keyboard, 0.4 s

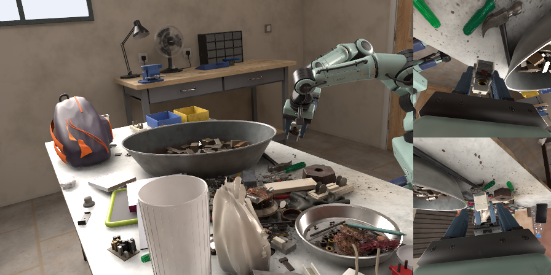R 328 332 1274, -40 63 -67, 91 21 -35, 64. L 285 371 1189, -1 87 49, -91 -21 35, 41. Camera 494, -2 29 96, 100 8 0

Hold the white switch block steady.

R> a19 f30 s32 q1 L> x10
